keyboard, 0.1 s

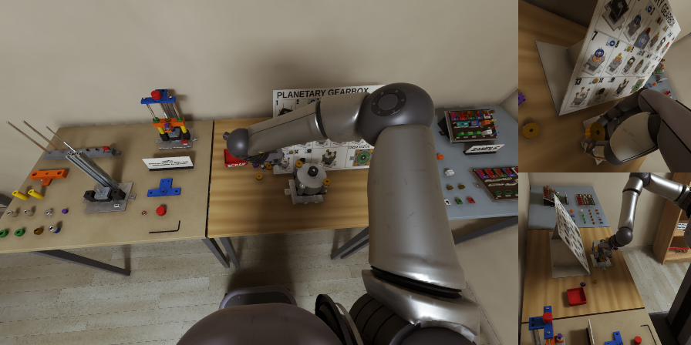R 33 536 383, 0 100 1, 84 0 55, 12, tips 12 21 104, 13 54 105, 6 37 56, -8 34 50. Base. Camera 670, 0 83 55, 100 0 0

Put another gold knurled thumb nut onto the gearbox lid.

> d26 r3 w3 q7 x12 ring 0 1 -1
